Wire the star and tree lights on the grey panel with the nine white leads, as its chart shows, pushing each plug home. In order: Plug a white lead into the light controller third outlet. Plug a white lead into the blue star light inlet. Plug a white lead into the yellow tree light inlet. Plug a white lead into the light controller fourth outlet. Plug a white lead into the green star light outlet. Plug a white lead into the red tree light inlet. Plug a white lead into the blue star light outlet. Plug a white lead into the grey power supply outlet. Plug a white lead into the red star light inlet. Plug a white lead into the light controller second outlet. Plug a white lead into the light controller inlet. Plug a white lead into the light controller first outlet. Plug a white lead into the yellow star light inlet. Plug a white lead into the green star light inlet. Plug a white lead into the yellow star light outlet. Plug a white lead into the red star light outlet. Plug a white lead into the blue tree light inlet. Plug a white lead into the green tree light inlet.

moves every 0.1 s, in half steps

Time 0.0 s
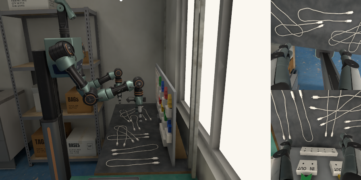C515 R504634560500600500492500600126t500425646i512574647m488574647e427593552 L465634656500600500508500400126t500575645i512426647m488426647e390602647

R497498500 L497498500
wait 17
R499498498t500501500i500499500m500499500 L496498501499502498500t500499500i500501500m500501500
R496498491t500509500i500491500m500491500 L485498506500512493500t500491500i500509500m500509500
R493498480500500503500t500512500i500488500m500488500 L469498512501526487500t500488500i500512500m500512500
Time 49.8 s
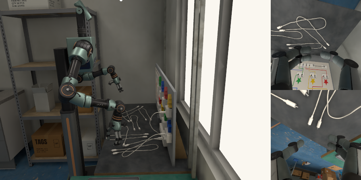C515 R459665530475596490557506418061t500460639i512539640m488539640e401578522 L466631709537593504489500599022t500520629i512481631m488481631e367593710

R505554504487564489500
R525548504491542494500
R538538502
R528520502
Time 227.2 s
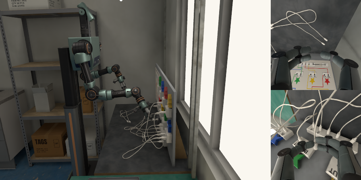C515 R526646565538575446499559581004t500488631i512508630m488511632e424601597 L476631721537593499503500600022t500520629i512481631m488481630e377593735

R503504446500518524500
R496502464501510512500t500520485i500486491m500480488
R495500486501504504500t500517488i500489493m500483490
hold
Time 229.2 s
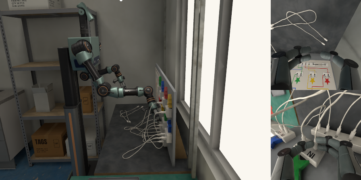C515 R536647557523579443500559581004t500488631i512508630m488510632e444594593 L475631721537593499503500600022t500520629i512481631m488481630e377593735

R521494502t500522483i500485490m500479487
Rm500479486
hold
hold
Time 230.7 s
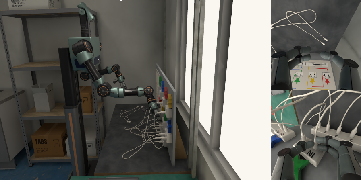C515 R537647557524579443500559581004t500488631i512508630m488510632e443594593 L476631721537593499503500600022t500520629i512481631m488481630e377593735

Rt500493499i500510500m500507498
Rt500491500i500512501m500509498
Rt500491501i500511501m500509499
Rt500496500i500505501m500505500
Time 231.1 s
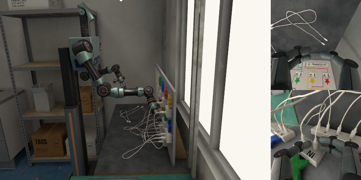C515 R537647557524579443500559581021t500480630i512518630m488518630e443594593 L476631721537593499503500600022t500520629i512481631m488481630e377593735

Rt500500499i500501500
Rm500500501
Rt500501500
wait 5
R497498500
hold
hold
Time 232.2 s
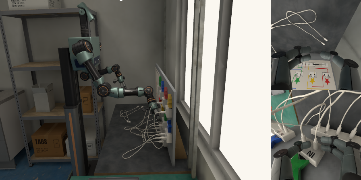C515 R537647557524579443500559581022t500480629i512519631m488519631e443594593 L476631721537593499503500600022t500520629i512481631m488481630e377593735

R487484517502500499500
R477470536505496494500
R474466566512486479500
R475472585516476464500
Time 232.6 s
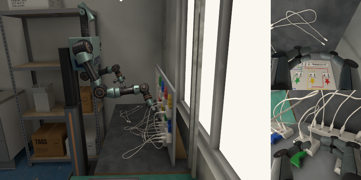C515 R533642566535579449500554584022t500480629i512519631m488519631e436597596 L476631721537593499503500600022t500520629i512481631m488481630e377593735

R464478587518472453500
R446482579520472449500
R419486556524482461500
R401488534526492481500
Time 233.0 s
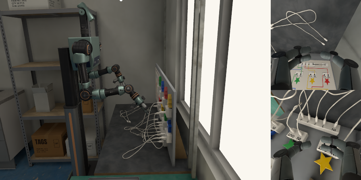C515 R522638581564570468501541591022t500480629i512519631m488519631e408602602 L476631721537593499503500600022t500520629i512481631m488481630e377593735

R395490519528504512500
R394490510528512536500
R394490507528514546500
R393494506527512545500
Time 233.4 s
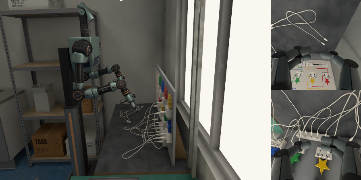C515 R502637584548585478501525597022t500480629i512519631m488519631e396601598 L476631721537593499503500600022t500520629i512481631m488481630e377593735

R387494505527506530500
R385492504524502512500
R385490509521500502500
R397486515519500499500
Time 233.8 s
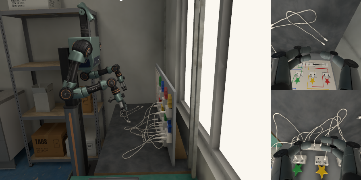C515 R477635586537593493501507600022t500480629i512519631m488519631e380596583 L476631721537593499503500600022t500520629i512481631m488481630e377593735

R442480522516500498500
R489476525510500500500
R511482519506500501500
hold
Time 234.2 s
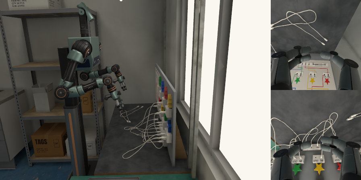C515 R473631591537593499501500600022t500480629i512519631m488519631e374593580 L476631721537593499503500600022t500520629i512481631m488481630e377593735

R501500502500500500500
R499500498
hold
hold
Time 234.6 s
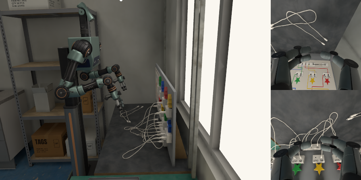C515 R473631590538593499501500600022t500480629i512519631m488519631e374593580 L475631721537593499503500600022t500520629i512481631m488481630e377593735

B499495496
B498485489
B496473481
B494462474
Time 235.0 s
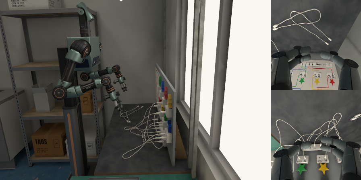C515 R470631582537593497505501600022t500480629i512519631m488519631e371593576 L477632712537593497506500600022t500520629i512481631m488481630e379593730

B492453467
B490445461
B489439456
B488434452
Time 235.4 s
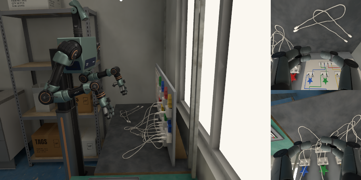C515 R456631549537593493516501599022t500480629i512519631m488519631e358593556 L478631678536593494518500598022t500520629i512481631m488481630e382593709

B487431450
B486430449
B486430450
B487433452
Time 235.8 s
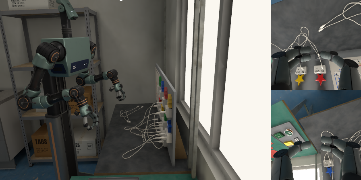C515 R433631512536593488530500595022t500480629i512519631m488519631e338593534 L473631637535593489531500595022t500520629i512481631m488481630e383593682

B488436454
B490443458
B492451464
B493460471
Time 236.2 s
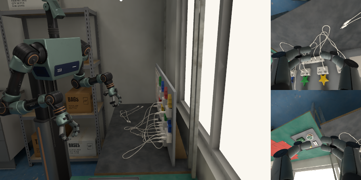C515 R411632486534593485541500591022t500480629i512519631m488519631e318593518 L465631605534593485542499591022t500520629i512481631m488481630e381593659

B495470478
B497481486
hold
hold
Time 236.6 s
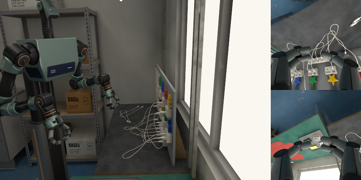C515 R404631479534593483544500590022t500480629i512519631m488519631e311593513 L462631596533593484545499589022t500520629i512481631m488481630e380593651

hold
hold
hold
hold
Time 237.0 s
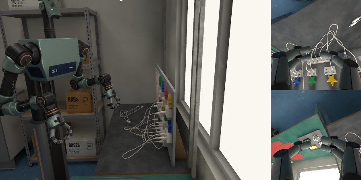C515 R405631480533593483544501590022t500480629i512519631m488519631e311593513 L463631597533593483545500589022t500520629i512481631m488481630e380593651

hold
hold
hold
hold
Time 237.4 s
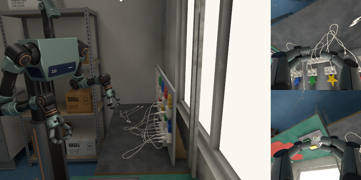C515 R405631479533593483544500590022t500480629i512519631m488519631e311593512 L462631597533593483545500589022t500520629i512481631m488481630e380593651

R500510500e500510500 L500510500e500510500
R499526498e500528500 L499526498e500528500
R497542500e500542500 L497540500e500542500
R498544501e500546500 L498544501e500546500
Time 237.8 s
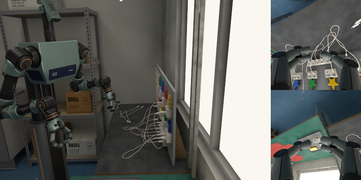C515 R404638479533593483544500590022t500480629i512519631m488519631e311598513 L462637596533593483545500589022t500520629i512481631m488481630e379598651

R500540500e500544500 L498540501e501544502
R501524502e502528499 L500524500e501528502
L500508500
hold
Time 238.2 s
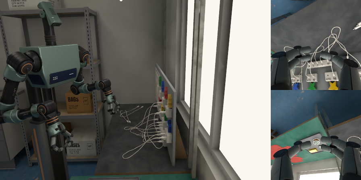C515 R405642479534593483544500590022t500480629i512519631m488519631e311604513 L462642597533593483545500589022t500520629i512481631m488481630e380604651

hold
hold
L506510523501506502500t500505500i500496500m500496500
L516520546502512503500t500513500i500487500m500487500
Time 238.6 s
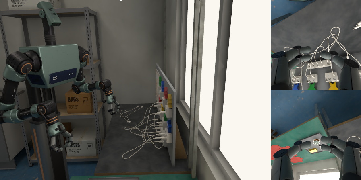C515 R404642479534593483544500590022t500480629i512519631m488519631e311604513 L463643599532593483547499588026t500522629i512479631m488479630e381603654

L524528564504518505500t500516506i500479511m500479511
L526530567504522505500t500520514i500479515m500479515
R500498500 L526530567505526504500t500517514
L527532572506534505500i500491506m500491506
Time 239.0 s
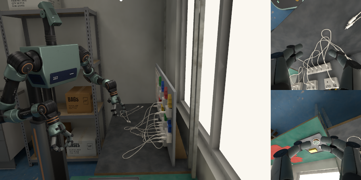C515 R405642480533593483544501590022t500480629i512519631m488519631e311604513 L469650613526595482561498579072t500545643i512456645m488456645e401585681

L530536582510540507500t500505504i500495503m500495503
L535540593513546508500i500497501
L538542598514548505500
L542544596514548505500t500501500
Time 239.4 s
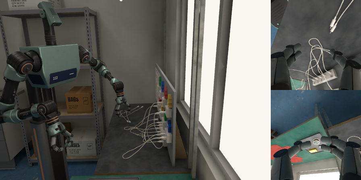C515 R405642479533593483544500590022t500480629i512519631m488519631e311604512 L476658632516597483583496555079t500548646i512452646m488452647e417565692

L545546596514550502500
L553548580513544501500
L565550569513540501500
L561544540510530500500
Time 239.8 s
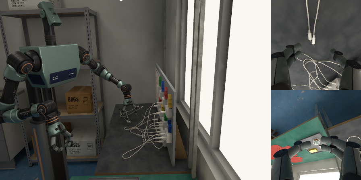C515 R405642480533593483544500590022t500480629i512519631m488519631e311604512 L488669648510599487596494528080t500549646i512452646m488452647e418573687

L553534516507520500500
L533522501504510499500
hold
L499500498
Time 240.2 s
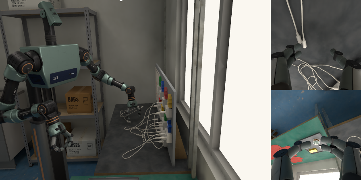C515 R405642479533593483544501590022t500480629i512519631m488519631e311604512 L494673649509599489597494521080t500549646i512452646m488452647e420583680

L497496500502500499500
hold
L499498498
L501508502500496500500
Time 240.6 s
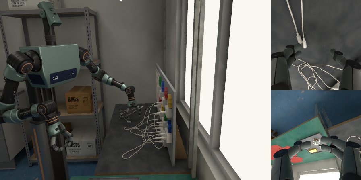C515 R405642479533593483544501590022t500480629i512519631m488519631e311604512 L494673649509599489597493521080t500549646i512452646m488452647e420583679

L504520505502490499500
L504526505502490499500
L501524502
L503516500
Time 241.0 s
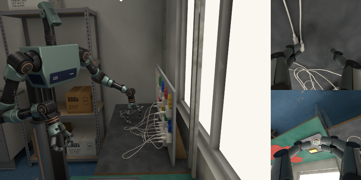C515 R405642479533593483544500590022t500480629i512519631m488519631e311604512 L495678650510599490596493526080t500549646i512452646m488452647e419587676

L504510502
L507508503
L508512501t500498500m500502500
L510512503t500496500i500505501m500503500
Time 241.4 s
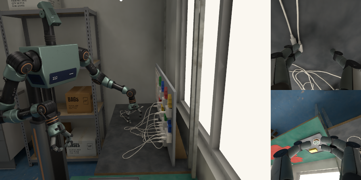C515 R404642479534593483544500590022t500480629i512519631m488519631e311604512 L496679650509599490596494526082t500548646i512449645m488450647e420589674

L514510505t500494500i500508501m500505500
L516512506m500506500
L517514507
L517514507
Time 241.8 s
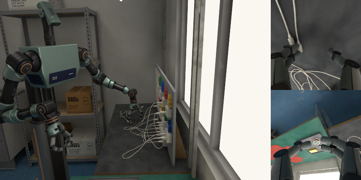C515 R404642479534593483544500590022t500480629i512519631m488519631e311604512 L498679650508599490596495526078t500543646i512447645m488450646e422590672

L519516506
L519518506
L519518506
L514512505
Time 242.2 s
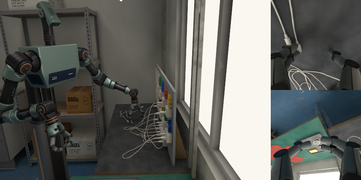C515 R404642479534593483544500590022t500480629i512519631m488519631e311604512 L500679651507599490596496526080t500543646i512445645m488447646e425591670

L505506504i500512502
L500502503498500494500
L494498502495500494500t500499500i500512502m500507501
L492498503492500496500i500510501m500505500
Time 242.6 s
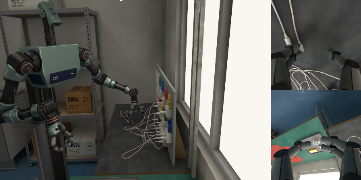C515 R405642479533593483544500590022t500480629i512519631m488519631e311604512 L500679651508599488596496526073t500542646i512451646m488455647e424590672

L490496503489500498500
L488496501487502499500t500497499i500508500m500503499
L486496501487502499500t500496499i500506500m500503500
L486494501488500501500t500496499i500505499m500504500
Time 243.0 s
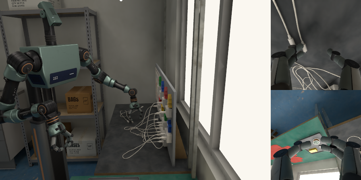C515 R405642479533593483544500590022t500480629i512519631m488519631e311604512 L498678651507598479597498526063t500539645i512460646m488459646e423587675

L486494501490500500500t500496499i500504499m500504500
L490496500494500499500t500502495i500502492m500503492
Lt500498490i500507485m500508484
Lt500494486i500507487m500507486
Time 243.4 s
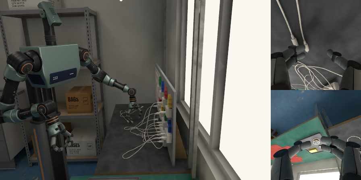C515 R405642479533593483544501590022t500480629i512519631m488519631e311604512 L496678651507597476597499526053t500537638i512467636m488467636e422586677

Lt500492489i500508491m500508491
Lt500494494i500509497m500510497
Lt500497498i500506499m500511499
Lt500497500i500505500m500505500
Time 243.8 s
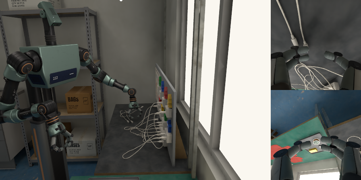C515 R405642479533593483544501590022t500480629i512519631m488519631e311604512 L496678651507597476597499526036t500529629i512476631m488478630e422586677

Lt500495500i500505500m500505500
Lt500493500i500505500
Lt500495500
Lt500496500
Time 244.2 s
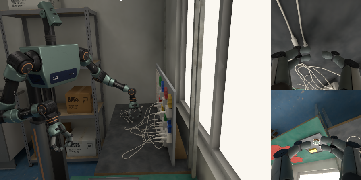C515 R405642479533593483544501590022t500480629i512519631m488519631e311604512 L496678651507597476597499526025t500523630i512481631m488481630e422586677

Lt500497500
L494492499500496500500t500501500
L485476496498484501500t500506502i500494504m500494504
L473470493498474501500t500514508i500485508m500485508
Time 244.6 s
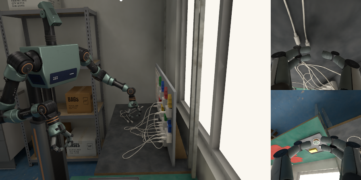C515 R405642479533593483544501590022t500480629i512519631m488519631e311604512 L495676651508597476595500531026t500523630i512480631m488480631e421584679

L457484489500472500500t500515508i500481509m500481509
L456500487500476500500
L471504491t500506502
L490500497498496501500
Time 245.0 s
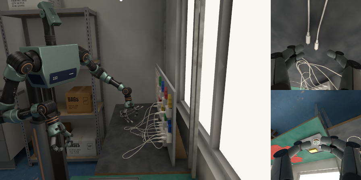C515 R405642479533593483544500590022t500480629i512519631m488519631e311604512 L488675649512597477589500545059t500538638i512462640m488462640e416578684

Li500499500
hold
L504500505504502502500t500501500
L514506519517506507500
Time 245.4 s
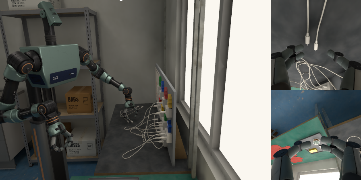C515 R405642479533593483544501590022t500480629i512519631m488519631e311604512 L489675650510597479589501545061t500539639i512461640m488461640e417579684

L521516529524506510500
L519528526517504507500t500501500
L506532515508502504500
L495524504
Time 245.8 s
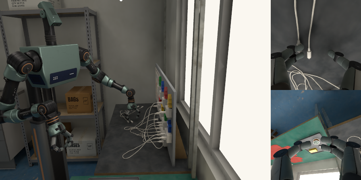C515 R405642479533593483544501590022t500480629i512519631m488519631e311604512 L492681655505599488591501542062t500540639i512461640m488461640e419586677

L486512495
L476504490
L469502488
L469504485i500496501
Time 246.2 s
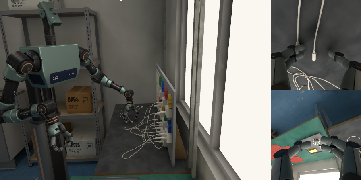C515 R405642479533593483544500590022t500480629i512519631m488519631e311604512 L487682653505599489591500542061t500540639i512463640m488462640e417587677

L476500488
hold
hold
L499498498i500498500
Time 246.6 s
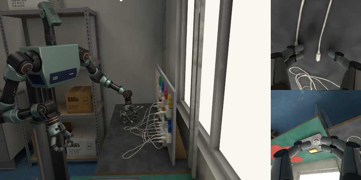C515 R405642479533593483544500590022t500480629i512519631m488519631e311604512 L485682652505599489591500542062t500540639i512461640m488461640e415587678

hold
Lt500496496i500506491m500506491
L503500498496500501500t500488491i500512491m500511491
L506502495491500501500i500512492m500511492
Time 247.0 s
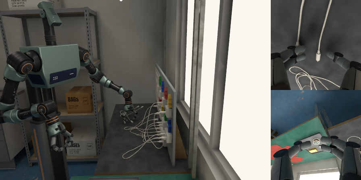C515 R405642479533593483544500590022t500480629i512519631m488519631e311604512 L486683652504599487591501542047t500533633i512469632m488469633e415587678

L508502494487500502500t500492494i500511497m500510497
L506502495487500502500i500506499
L506502495487500502500t500498500i500505500m500506500
L505502494487500502500t500498501i500505500m500505500
